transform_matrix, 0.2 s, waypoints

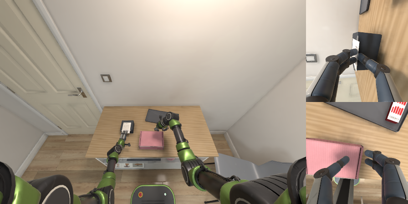R 571 -78 153, 17 -2 -98, 21 -98 6, 36, tips 0 -27 145, 12 26 147, -12 26 147. L 578 253 76, 97 -14 -17, -17 0 -98, 0, tips 0 8 145, 12 -7 147, -12 -7 147. Base. Camera 112 0 1032, 67 -1 -75, -1 -100 0
right matrix: 0.963 0.206 0.174 0.571 0.213 -0.977 -0.019 -0.078 0.167 0.056 -0.984 0.153; gripper: 0.036; thumb: 0.000 -0.027 0.145; index: 0.012 0.026 0.147; middle: -0.012 0.026 0.147
left matrix: -0.141 -0.175 0.974 0.578 -0.990 0.004 -0.143 0.253 0.021 -0.985 -0.174 0.076; gripper: 0.000; thumb: 0.000 0.008 0.145; index: 0.012 -0.007 0.147; middle: -0.012 -0.007 0.147
base: 0.000 0.000 0.000

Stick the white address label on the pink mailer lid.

right matrix: 0.963 0.206 0.174 0.571 0.213 -0.977 -0.019 -0.078 0.166 0.056 -0.984 0.153
left matrix: -0.141 -0.175 0.974 0.577 -0.990 0.004 -0.142 0.253 0.021 -0.985 -0.174 0.077; thumb: 0.000 -0.007 0.137; index: 0.012 0.005 0.141; middle: -0.012 0.005 0.141
